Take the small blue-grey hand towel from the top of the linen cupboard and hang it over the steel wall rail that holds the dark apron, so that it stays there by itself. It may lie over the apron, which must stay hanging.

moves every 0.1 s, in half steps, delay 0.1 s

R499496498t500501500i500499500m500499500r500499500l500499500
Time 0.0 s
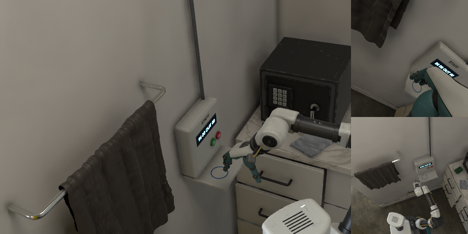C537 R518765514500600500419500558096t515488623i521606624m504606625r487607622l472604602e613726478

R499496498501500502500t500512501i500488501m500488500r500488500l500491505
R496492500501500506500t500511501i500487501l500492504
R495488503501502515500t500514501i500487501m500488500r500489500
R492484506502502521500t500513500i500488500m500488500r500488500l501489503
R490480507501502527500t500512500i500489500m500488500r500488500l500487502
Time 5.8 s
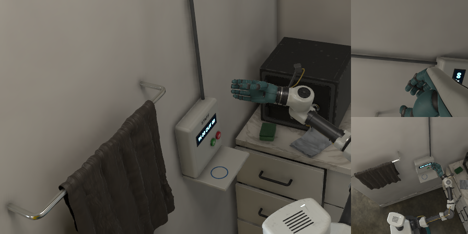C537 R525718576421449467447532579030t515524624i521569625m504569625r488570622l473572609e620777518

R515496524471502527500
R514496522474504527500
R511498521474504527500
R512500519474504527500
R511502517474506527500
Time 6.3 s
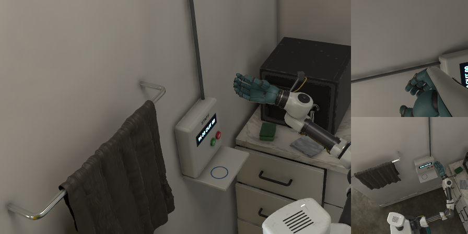C537 R529717584435425484440537571030t515524624i521569625m504569625r488570622l473572609e618789521

R509502518476506528500
R508502516477508530500
R507502514476508528500
R507502514475508529500
R507502514477508530500
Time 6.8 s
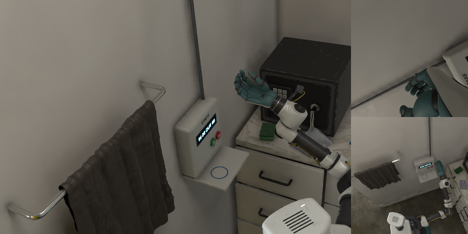C537 R532718590456410506435536567030t515524624i521569625m504569625r488570622l473572609e611804525

R505502513477510530500
R505502513476510528500
R504502512476508528500
R507502512476508531500
R508504511477508530500
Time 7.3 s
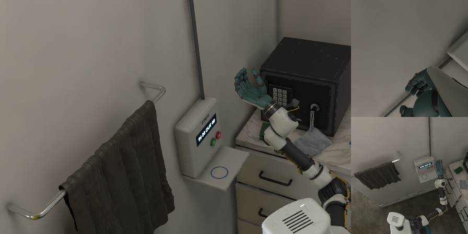C537 R535720595482406529431533565030t515524624i521569625m504569625r488570622l473572609e594817528

R510506511477508530500
R511506512477508530500
R513508511477508530500
R513510511477508530500
R517512511478508532500
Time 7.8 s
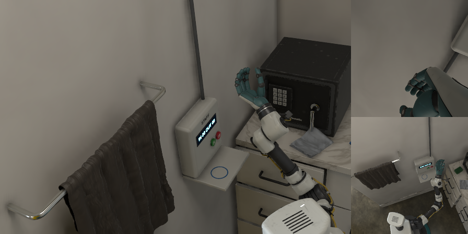C537 R539723600509413548428527563030t515524624i521569625m504569625r488570622l473572609e579823529

R516514509481508533500
R519516510481508533500
R519518510484508533500
R519520510484508533500
R519522510484508533500
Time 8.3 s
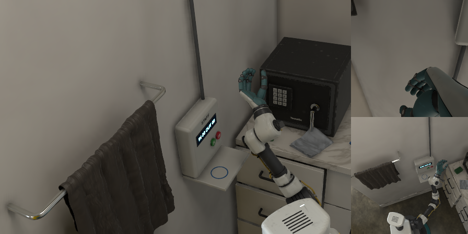C537 R545729604537429560425516565030t515524624i521569625m504569625r488570622l473572609e569824528

R518522509486508534500
R521524509487510536500
R521528509487510536500
R522528511489510535500
R522530511489510535500
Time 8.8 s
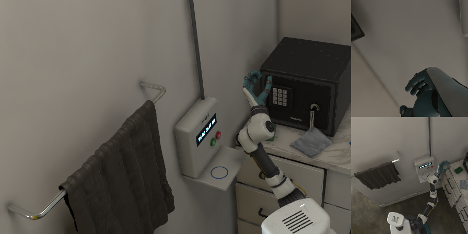C537 R551739608563455564428500570030t515524624i521569625m504569625r488570622l473572609e562824528

R523530510489510535500
R521528509490508532500
R518524509493508529500
R514520504496508522500
R510512502497506515500
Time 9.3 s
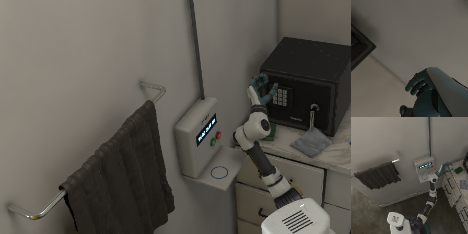C537 R557747612576479561436486575030t515524624i521569625m504569625r488570622l473572609e559822527

R506504499
hold
hold
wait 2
R500496496501500502500
R502494495
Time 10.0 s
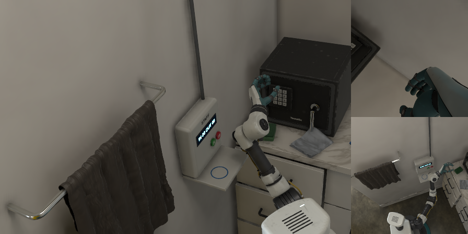C537 R558749612578482560437485576030t515524624i521569625m504569625r488570622l473572609e559822528

hold
hold
hold
R504502500500502504500
R509510504498504510500
R514522509496506518500
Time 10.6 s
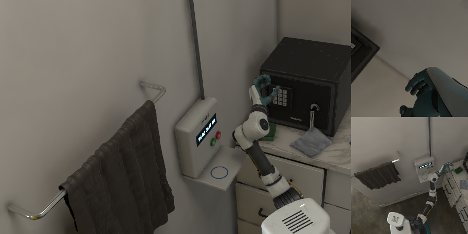C537 R558749612579484560438483577030t515524624i521569625m504569625r488570622l473572609e559822528

R517530511495508525500
R520536512496512531500
R523538513495514534500
R523540513495514537500
R523540510495514537500
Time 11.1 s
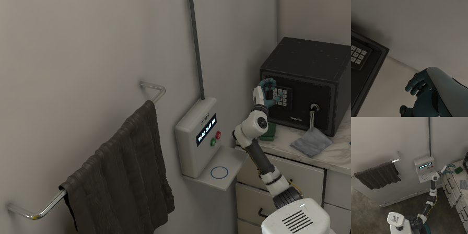C537 R563760616585508552451473583030t515524624i521569625m504569625r488570622l473572609e559820528

R523540510496514536500
R523540510496514536500
R524542512496516536500
R523542510497516533500
R523544510497516533500
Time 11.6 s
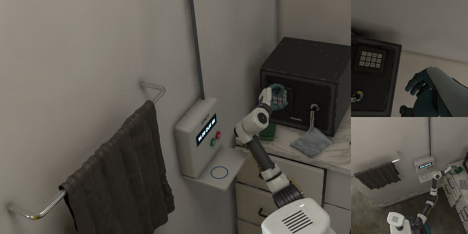C537 R570773619584537540474464589030t515524624i521569625m504569625r488570622l473572609e559818529

R523544510498516535500
R523544510498516535500
R523544510498516535500
R523546510498518535500
R523548510497518533500
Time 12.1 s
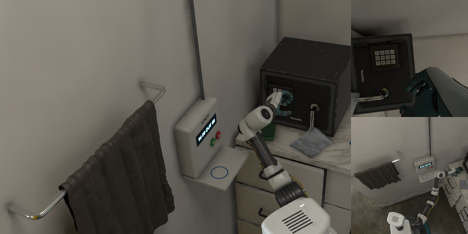C537 R575787623573563527499461592030t515524624i521569625m504569625r488570622l473572609e561815530

R523548508497518533500
R523546508500518534500
R524546508500520534500
R524548508499520532500
R523548508499518532500
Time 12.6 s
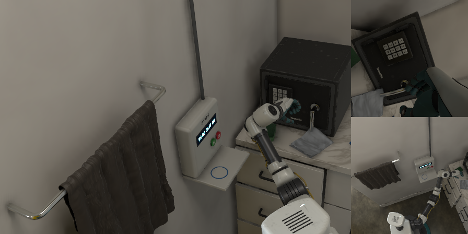C537 R581803626552584514528467590030t515524624i521569625m504569625r488570622l473572609e564812531

R523548508500518534500
R523548506500520534500
R521548505500520534500
R521548505499520532500
R523546506499520532500
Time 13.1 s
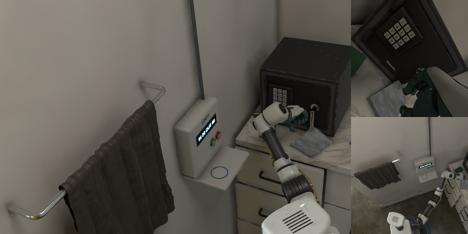C537 R585815628529595507550478584030t515524624i521569625m504569625r488570622l473572609e568809532

R521546505499520532500
R522546502502520533500
R519542501502518530500
R518536500501516527500
R512524498501512520500
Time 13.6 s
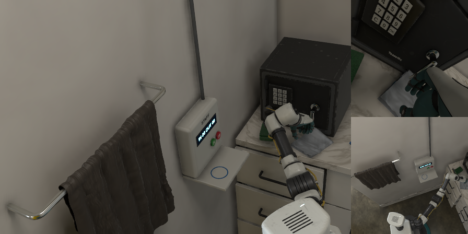C537 R590829631499600504568497573030t515524624i521569625m504569625r488570622l473572609e572807533

R509516495500508513500
hold
R502498495501502502500
hold
hold
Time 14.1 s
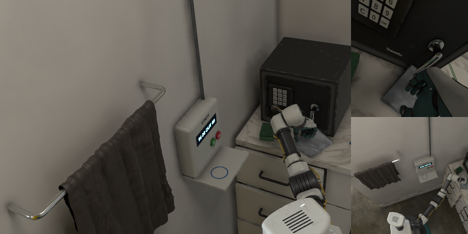C537 R590832631494600505571501570030t515524624i521569625m504569625r488570622l473572609e573806533

R501496493500500500500
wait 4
R500496491
hold
R502496490
hold
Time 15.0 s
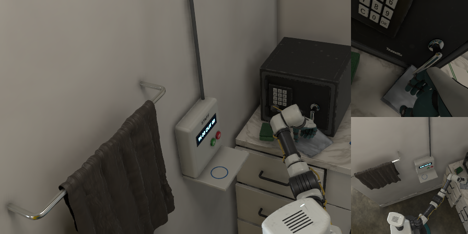C537 R590832631494600505571501570030t515524624i521569625m504569625r488570622l473572609e573807533

hold
hold
R503508494
R509520495
R513532495500498500500
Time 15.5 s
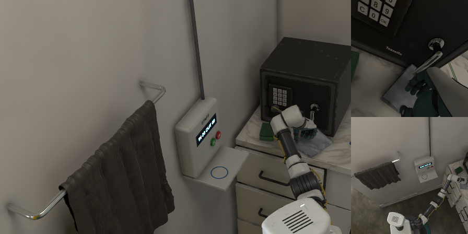C537 R591835631494600505571501570030t515524624i521569625m504569625r488570622l473572609e575809533

R512536493
R510534493
R505526493
R503518492
R500514491
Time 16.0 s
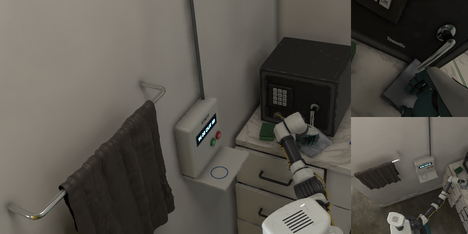C537 R593843631494600504571501571030t515524624i521569625m504569625r488570622l473572609e578814531

R501510493
R499508494
R499508494498500501500
hold
Rm500501501
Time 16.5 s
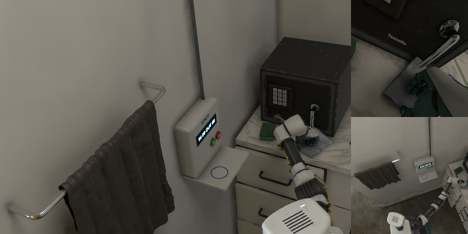C537 R593844631494600505571501571030t515524624i521569625m504569625r488570622l473572609e579815531

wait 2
Rt500505500i500496500m500497501r500495500l500495500
hold
Rt500505500i500495500m500496501r500494500l500495500
R498506492t500505500i500495500m500496501r500494500l500495500
Ri500495500m500496501r500494500l500495500
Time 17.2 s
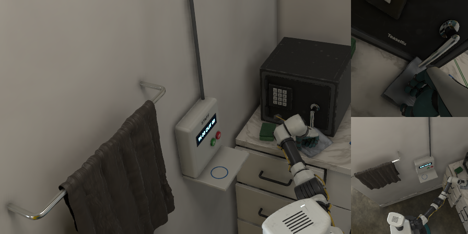C537 R593844631494600505571501571021t515529625i521565626m504565625r488564622l472566609e579815531

Rt500505500i500494500m500496500r500494500l500495500
Rt500505500i500494500m500495500r500494500l500495500
Rt500506500i500494500r500494500l500495500
Rt500506499i500493499m500496500r500494500l500495500
Rt500507499i500493499m500496500r500494500l500494500
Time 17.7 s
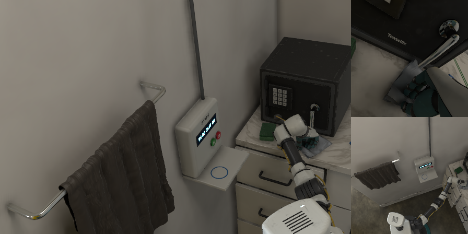C537 R593844630494600505571501571010t516533625i521557626m504559625r487554622l472558609e579815531

Rt499507499i500493499m500496500r500494500l500494500
Rt499502499i500494499m500496500r500495499l500494500
Rm500496500l501495500
Ri500499499m500495500
Rr500499500
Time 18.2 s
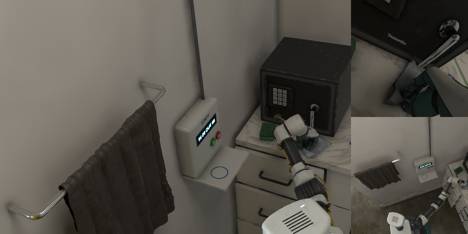C537 R593844630494600505571501571006t515533625i522553626m504554625r487548621l473549610e579815531

Rt500511497i499495498m500499499r500501500l500501500
Rt502526490i498486495m500496497
Rt505539480i498479490m500492495
Rt506540477i498476488m500491495
Rt506538478m501491495
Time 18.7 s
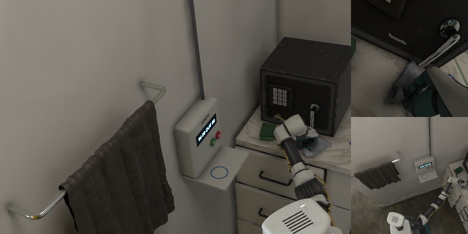C537 R593844630493600504571501571000t515540623i521553626m504553624r487548621l473550610e579815531

Ri498475488m501490496r500499500l500499500
hold
Rt506538478m500490495
Ri497474487m501490495
Rt506539477m501490495
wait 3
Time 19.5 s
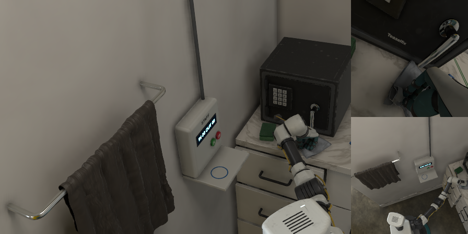C537 R593844630493600505571501571000t515540623i522553626m503550624r487547621l472549610e579815531

R497496495
R497484495500498500500
R499468494i497473487
R500454491503498501500
R498440488504496500500t506538478
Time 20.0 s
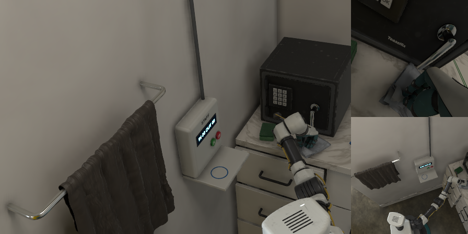C537 R593840630493600505570501572000t515541623i521553626m503550624r487547621l472549610e579814531

R495432487504494500500
R495422487504494500500m501491495
R492414484506492499500t506538477i497472486
R488408481508490498500
R484402479509490500500m503492496
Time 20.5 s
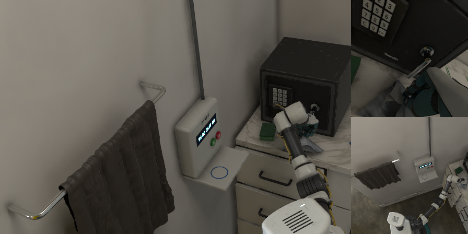C537 R590817628494599510564496577000t515542623i522553627m502549623r487547621l472549610e580810532

R479400477509488500500
R473400474509486500500
R467402472511486499500m501491495
R464404470513486500500
R458408468512484501500
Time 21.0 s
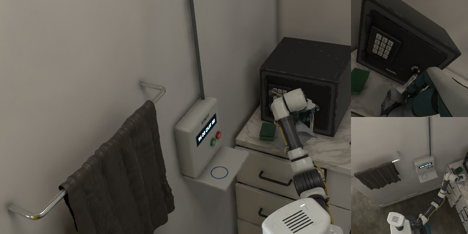C537 R583795622493598518556489582000t517542623i522553627m505550624r487547621l472549610e576804533

R457410466512484501500
R458420468512486501500
R464434470512488501500
R472450476508490503500
R482464483505492502500
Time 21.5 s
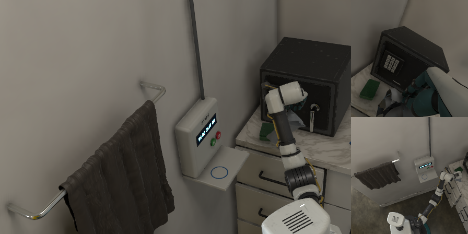C537 R573776615489596527545481587000t517542623i522553627m506550624r487547621l472549610e568799533

R490480489
R497490495
hold
hold
hold
